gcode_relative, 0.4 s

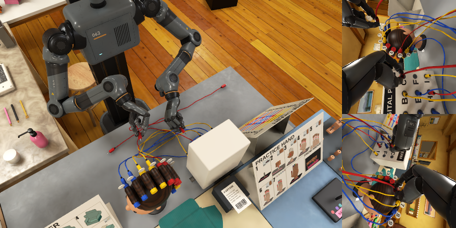R 554 -122 295, 66 -46 -60, 55 83 -3, 0, tips 14 35 122, 24 56 125, 6 45 63, -14 42 56. L 588 60 206, 71 21 -67, -45 87 -21, 0, tips 13 -36 122, 24 -57 124, 6 -45 64, -14 -42 57. Camera 1031 -274 1196, -45 29 -84, 56 83 -1

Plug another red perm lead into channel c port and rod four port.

T1 G91 G1 X66.1 Y25.1 Z-51.0 A-1.2 B2.2 C13.7 S0.0
T2 G91 G1 X39.0 Y-4.9 Z-19.7 A0.2 B0.5 C-8.9 S0.0
